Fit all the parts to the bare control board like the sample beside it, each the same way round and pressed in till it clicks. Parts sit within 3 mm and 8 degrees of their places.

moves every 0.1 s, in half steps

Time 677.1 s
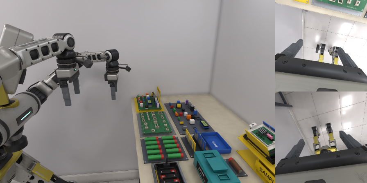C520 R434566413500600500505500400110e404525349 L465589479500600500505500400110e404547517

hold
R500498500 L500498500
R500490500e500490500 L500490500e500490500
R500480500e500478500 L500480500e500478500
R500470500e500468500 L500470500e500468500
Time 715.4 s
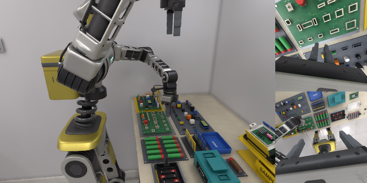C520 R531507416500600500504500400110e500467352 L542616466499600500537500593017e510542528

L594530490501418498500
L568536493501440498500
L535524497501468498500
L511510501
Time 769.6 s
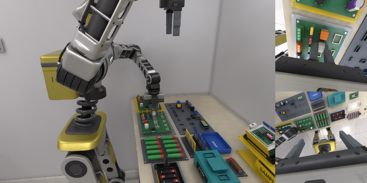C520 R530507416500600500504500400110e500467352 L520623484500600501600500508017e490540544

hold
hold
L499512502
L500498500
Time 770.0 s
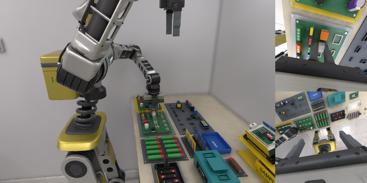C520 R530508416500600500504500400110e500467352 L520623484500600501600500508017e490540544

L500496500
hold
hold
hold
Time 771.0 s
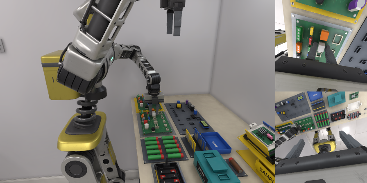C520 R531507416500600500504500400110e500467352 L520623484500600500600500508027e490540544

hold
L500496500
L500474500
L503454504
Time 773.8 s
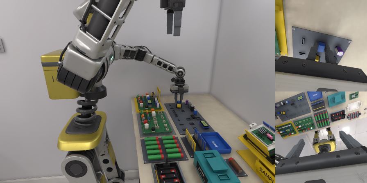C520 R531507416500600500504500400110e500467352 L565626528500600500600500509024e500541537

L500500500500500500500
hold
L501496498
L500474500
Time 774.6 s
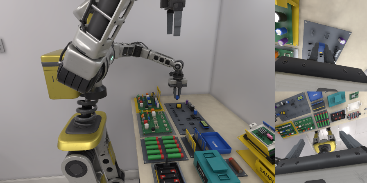C520 R531507416500600500504500400110e500467352 L559612521501600501600499509017e495536542

L426478411
L417494404
L416498402e488494507
L416502402
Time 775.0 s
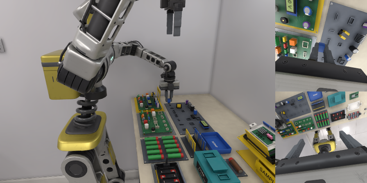C520 R531508416500600500504500400110e500467352 L542611501501600501600499509017e489534545

L419504401
L417510400
L420512404
L435516422
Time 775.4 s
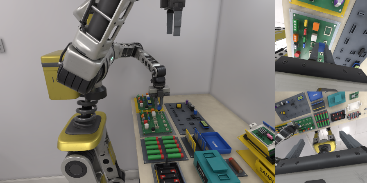C520 R531507416500600500504500400110e500467352 L527612482501600501600499508017e493536542

L454520444
L474530472
L491536491e510510494
L500524500
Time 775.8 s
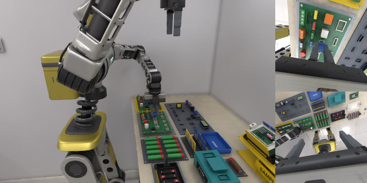C520 R531508416500600500504500400110e500467352 L520618475500600500600500509017e497540539

L502508501
hold
hold
L500508500
L502514501499502502500
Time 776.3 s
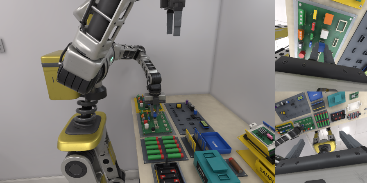C520 R531507416500600500504500400110e500467352 L520620475500600500600500509017e498541539

L500518500
L500520500
L499522502
L499530502
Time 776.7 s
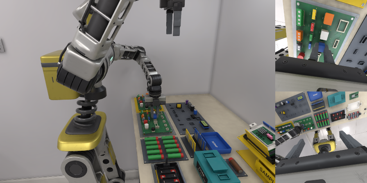C520 R530507416500600500504500400110e500467352 L521622475500600500600500508017e498542538

L499532502
L499530502
hold
hold
L499512502
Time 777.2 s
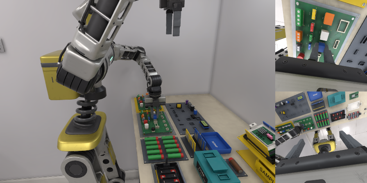C520 R530508416500600500504500400110e500467352 L521623475500600500600500508017e498542538

L500498500
L498496499
hold
hold
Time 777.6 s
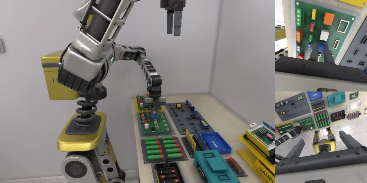C520 R531507416500600500504500400110e500467352 L521623475500600500600500508017e498542538

hold
L500498500500498500510
L500500500
hold
L500496500
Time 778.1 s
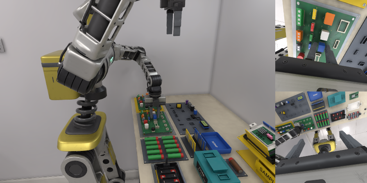C520 R531507416500600500504500400110e500467352 L521623475500600500600500508027e498542538

L500470500
L506446501
L531454504
L565476509
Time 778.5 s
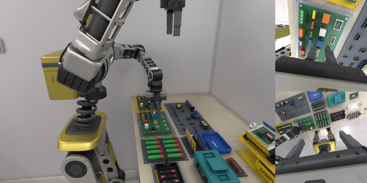C520 R531507416500600500504500400110e500467352 L523615475500600500600500509027e498539539

L598488514500498500500
L619490515e537490474
L627494517500496500500e547490463
L630502516
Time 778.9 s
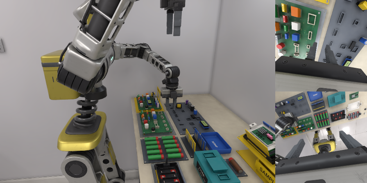C520 R531507416500600500504500400110e500467352 L547613478499600500599501510027e505537534

L630524516
L625544518498498499500
L601552516501496498500
L573544511
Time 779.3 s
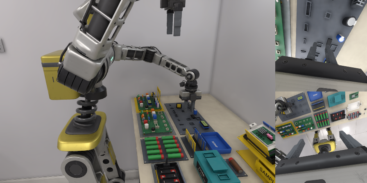C520 R531507416500600500504500400110e500467352 L572620482499600500599501512027e516542521

L538528505
hold
hold
hold
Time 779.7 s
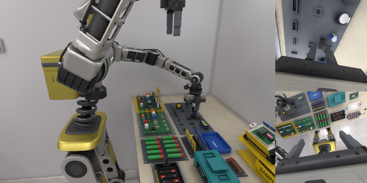C520 R531507416500600500504500400110e500467352 L577623482500600500599500513027e518544516

hold
hold
L501510503500502500500
L503520504498504499500
L502520501
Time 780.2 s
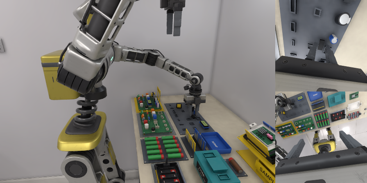C520 R531507416500600500504500400110e500467352 L577625483500600500599500511027e518545516

L500512500500502500500
hold
L500502500
L500502500500500500473
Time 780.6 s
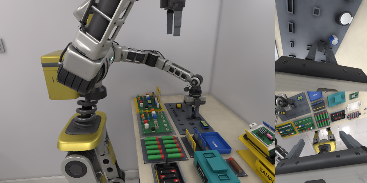C520 R531507416500600500504500400110e500467352 L577627483500600500599500510027e518546516

hold
hold
hold
L500496500
L500476500
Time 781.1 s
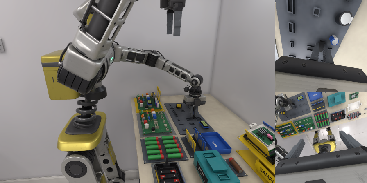C520 R531507416500600500504500400110e500467352 L577626483500600500599500510014e518546516

L496456498
L474460490
L448480479
L423490467
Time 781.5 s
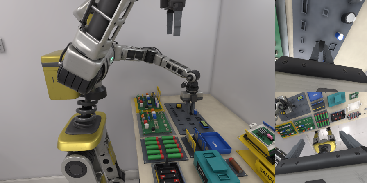C520 R531507416500600500504500400110e500467352 L570620480501600500599499510014e516542521

L406490459
L399492456499502502500e479488530
L398496457
L397500457
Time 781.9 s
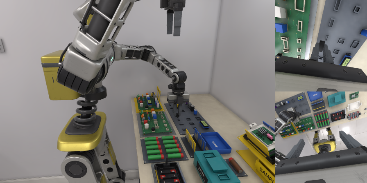C520 R531507416500600500504500400110e500467352 L549618470501600500600499509014e511540527

L397504457
L397508455
L403510457
L419510465
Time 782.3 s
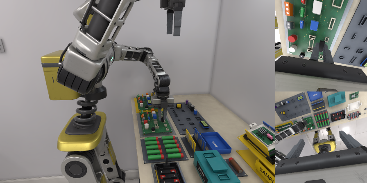C520 R531507416500600500504500400110e500467352 L527620461500600500600500509014e509543528

L442508474500502500500
L469504485
hold
L500500500
hold
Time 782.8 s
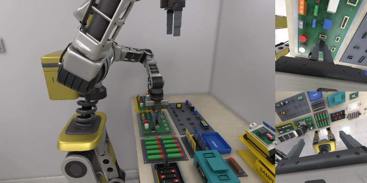C520 R531507416500600500504500400110e500467352 L522620459500600500600500508014e510545527

L500502500
L500508500
L499516502502500501500
L499520502e504502495
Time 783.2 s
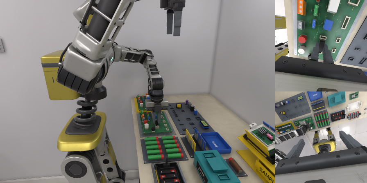C520 R531507416500600500504500400110e500467352 L521623459500600500600500508014e510546527

L500518500
L500518500
L499524502
L499528502499500502500
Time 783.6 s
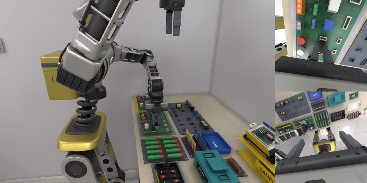C520 R530507416500600500504500400110e500467352 L521624459500600500600500508014e510546526

L499528502
hold
hold
L499512502
L500500500
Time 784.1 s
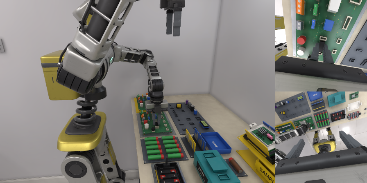C520 R531508416500600500504500400110e500467352 L521624459500600500600500508014e510546526

L500496500
hold
hold
hold
L500498500500500500510
